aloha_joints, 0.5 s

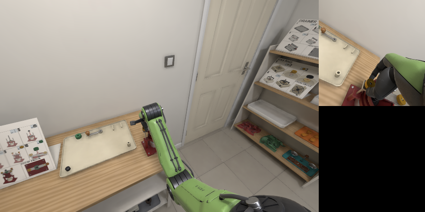R joints 30 5 101 -94 7, 608 -199 1050, 2 -1 -100, 99 -14 2, 10, tips 13 30 125, 17 64 125, 7 45 70, -10 42 62. Torso joints 812. Base. Camera 127 -41 1581, 71 -36 -61, -46 -89 0
[0.529, 0.089, 1.764, -1.633, 0.115, 0.10, 0.013, 0.030, 0.125, 0.017, 0.064, 0.125, 0.007, 0.045, 0.070, -0.010, 0.042, 0.062, 0.812, 0.000, 0.000, 0.000]

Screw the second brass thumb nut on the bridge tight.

[0.529, 0.088, 1.765, -1.634, 0.116, 0.17, 0.013, 0.025, 0.124, 0.017, 0.068, 0.125, 0.007, 0.045, 0.069, -0.010, 0.042, 0.062, 0.812, 0.000, 0.000, 0.000]
